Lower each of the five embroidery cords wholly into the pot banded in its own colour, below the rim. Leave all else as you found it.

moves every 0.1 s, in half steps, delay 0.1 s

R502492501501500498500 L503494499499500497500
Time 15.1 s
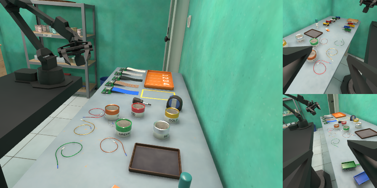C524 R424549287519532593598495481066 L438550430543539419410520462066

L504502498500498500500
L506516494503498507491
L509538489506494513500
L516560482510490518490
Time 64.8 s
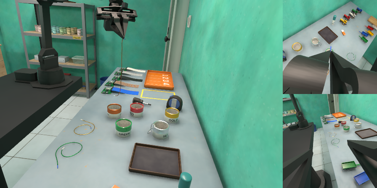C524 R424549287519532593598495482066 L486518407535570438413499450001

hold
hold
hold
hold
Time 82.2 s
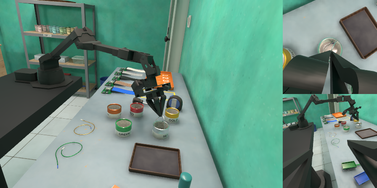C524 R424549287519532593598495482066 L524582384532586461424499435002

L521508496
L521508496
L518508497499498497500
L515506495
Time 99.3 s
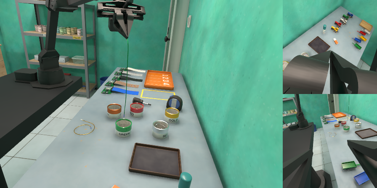C524 R424549287519532593598495482066 L491514380528568432408498460001

hold
hold
hold
hold
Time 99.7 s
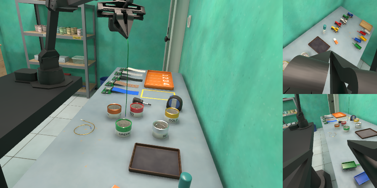C524 R424549287519532593598495482066 L491514380528568432408498460001

hold
hold
hold
hold
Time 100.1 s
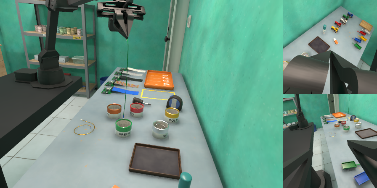C524 R424549287519532593598495482066 L491514380528568432408498460001

hold
hold
hold
hold
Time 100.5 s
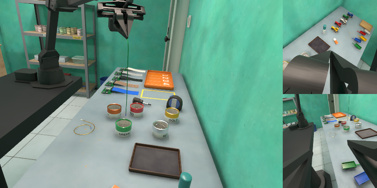C524 R424549287519532593598495482066 L491514380528568432408498460001

hold
hold
hold
hold
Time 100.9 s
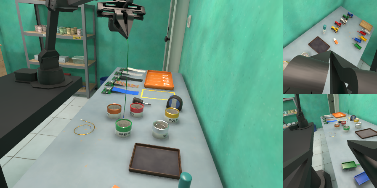C524 R424549287519532593598495482066 L491514380528568432408498460001

hold
hold
hold
hold
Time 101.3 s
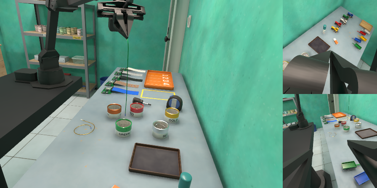C524 R424549287519532593598495482066 L491514380528568432408498460001

hold
hold
hold
hold
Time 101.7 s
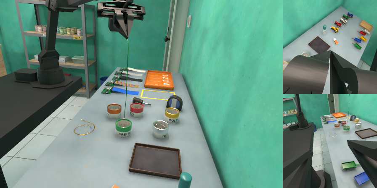C524 R424549287519532593598495482066 L491514380528568432408498460001

hold
hold
hold
hold
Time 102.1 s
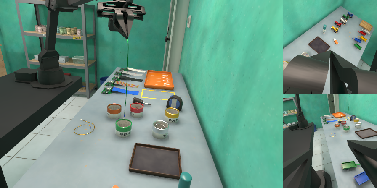C524 R424549287519532593598495482066 L491514380528568432408498460001

hold
hold
hold
hold
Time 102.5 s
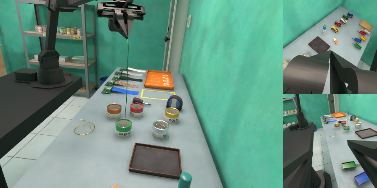C524 R424549287519532593598495482066 L491514380528568432408498460001

hold
hold
hold
hold
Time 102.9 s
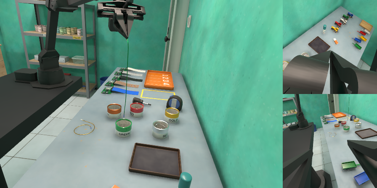C524 R424549287519532593598495482066 L491514380528568432408498460001

hold
hold
hold
hold
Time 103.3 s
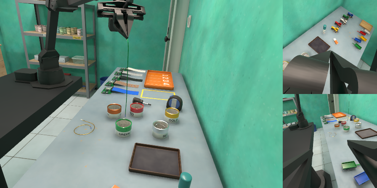C524 R424549287519532593598495482066 L491514380528568432408498460001

hold
hold
hold
hold
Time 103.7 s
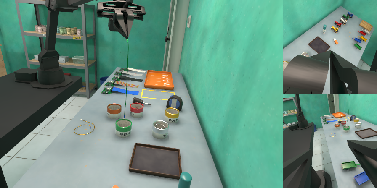C524 R424549287519532593598495482066 L491514380528568432408498460001

hold
hold
hold
hold
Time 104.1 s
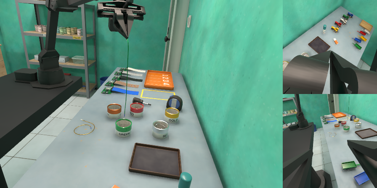C524 R424549287519532593598495482066 L491514380528568432408498460001

hold
hold
hold
hold
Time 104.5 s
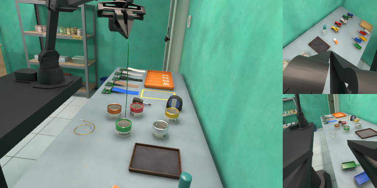C524 R424549287519532593598495482066 L491514380528568432408498460001

hold
hold
hold
L497484501
L492480505496500495500
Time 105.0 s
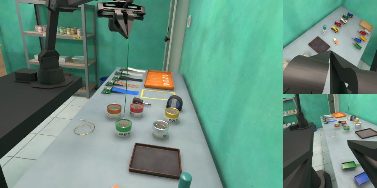C524 R424549287519532593598495482066 L491515380528568432408498460001

L485480510495500492500
L482496515
L480504521496500491500
L483512525496498491500
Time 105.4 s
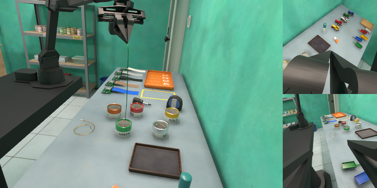C524 R424549287519532593598495482066 L491519381527569433408497461001

L487526529498498492500
L489528533500498493500
L490526536
L490518536498498492500
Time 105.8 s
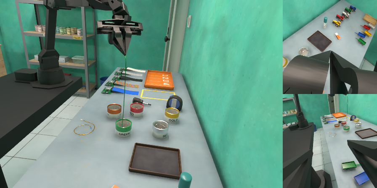C524 R424549287519532593598495482066 L490529384527570434408499461001

L490516536498496492500
L490516532500496493500
L489522526499498495500
L492538516499498497500
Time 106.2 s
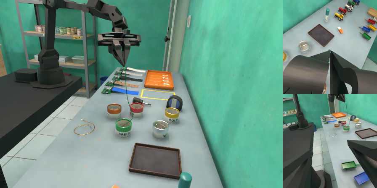C524 R424549287519532593598495482066 L489539388528572436408499460001

L496550511503498499500
L499556502503498499500
L503564495503498502500
L504570486503500502500
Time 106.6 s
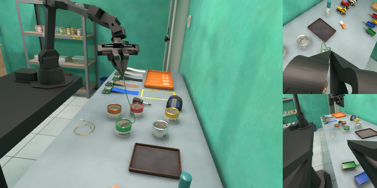C524 R424549287519532593598495482066 L488548390528573438409500459001

L502566480503500502500
L502562480503500502500
L503558479
L505560480503500499500
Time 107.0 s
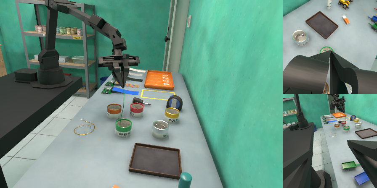C524 R424549287519532593598495482066 L489559388527575440409499459001

L507558476503500499500
L509556477503500499500
L510552476503500499500
L512540477
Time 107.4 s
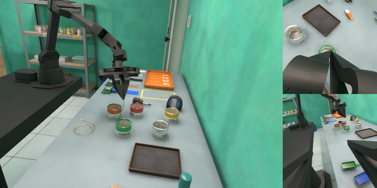C524 R424549287519532593598495482066 L490569386526577442409499459001

L512526479
L512510484
hold
hold
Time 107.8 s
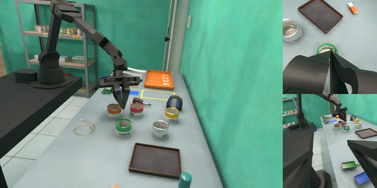C524 R424549287519532593598495482066 L490577384525578443409499459001

hold
L514492492
L520500494
L529512494
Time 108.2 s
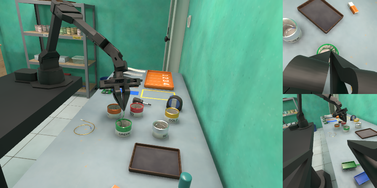C524 R424549287519532593598495482066 L491578384525578443409499459001

L535518496498498496500
L534522495
L527524490499498497500
L517524487
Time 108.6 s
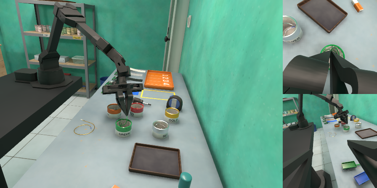C524 R424549287519532593598495482066 L494584383525578443409500459001

L511524486499498497500
L503524483500500496500
L498520480502500497500
L494516480
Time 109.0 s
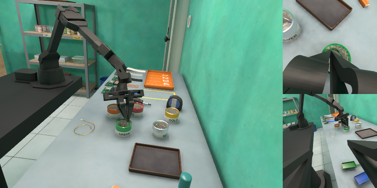C524 R424549287519532593598495482066 L495589382525579444409500459001

L492512481501500498500
L495504485
hold
L500494493
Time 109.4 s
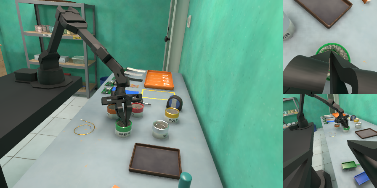C524 R424549287519532593598496482066 L493593380525580445409500459001

hold
L502492497498500499509
hold
hold
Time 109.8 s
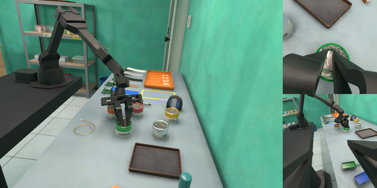C524 R424549287519532593598496482066 L493593380525580445409500459010

hold
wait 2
L498466499498500496500
L492440502494500494500
L480408506491500492500
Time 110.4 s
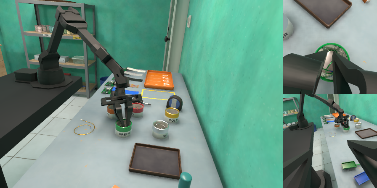C524 R424549287519532593598496482066 L493593380525580446409500459010

L468378511486500489512
L441388516482500487500
L414426523482500487500
L392470528482498487500
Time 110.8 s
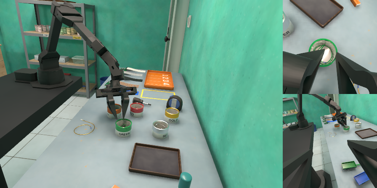C524 R424549287519532593598496482066 L486585383525578443409500459022

L382498534
L386512534
L397516531
L421510522
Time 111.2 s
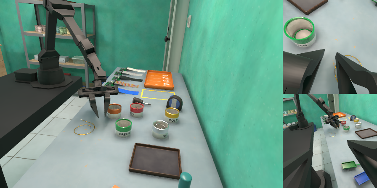C524 R424549287519532593598496482066 L468590388527574439408501461022

L446500516
L472486509
hold
hold
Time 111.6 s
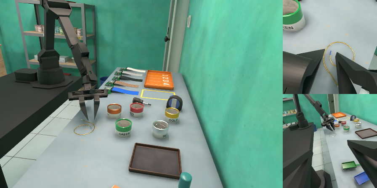C524 R424549287519532593598496482066 L459595391528575439409500459022

L503468495
hold
L503472495496500495497
L500494493497500498496
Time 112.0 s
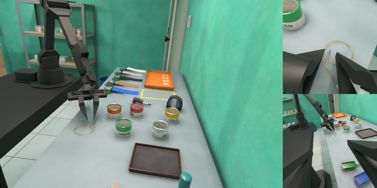C524 R424549287519532593598496482066 L459595391528575439409500458022

L498516492500500500500
L494532491502500504500
L490544494
L494534494502500504500
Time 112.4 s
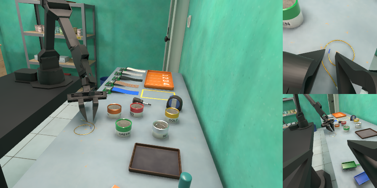C524 R424549287519532593598496482066 L458598391527575440409499458018

L499522495502500501497
L500512496
L503506495498500499497
L503498495
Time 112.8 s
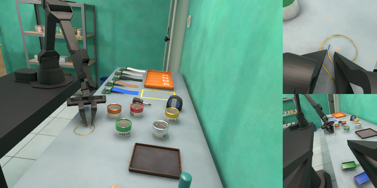C524 R424549287519532593598496482066 L457602391526576441409499458012

L503490495497500498497
L503488495
L501488494497502498497
hold
